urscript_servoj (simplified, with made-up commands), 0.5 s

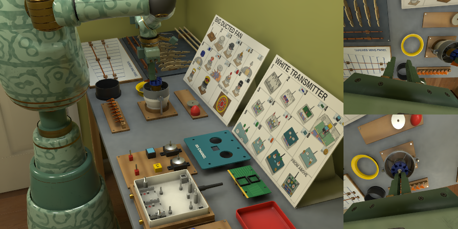R joints 98 18 -120 109 -116 74 -106, 367 -64 141, 0 -2 -100, -6 -100 2, 5. L joints 91 40 -102 115 111 -94 91, 392 151 195, 0 -1 -100, -24 -97 1, 28. Torso joints 446. Base. Camera 1 -1579 859, 24 84 -49, 95 -29 -3
right: servoj([1.7039, 0.3142, -2.0901, 1.9029, -2.0179, 1.2885, -1.8486])
right: rq_move(243)
left: servoj([1.5906, 0.6931, -1.7781, 2.0125, 1.9383, -1.6363, 1.5856])
left: rq_move(189)
set_torso([0.446])
set_base([0.000, 0.000, 0.0000])

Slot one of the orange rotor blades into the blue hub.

right: servoj([1.6464, 0.3219, -2.0206, 1.8839, -2.0751, 1.3663, -1.3139])
right: rq_move(241)
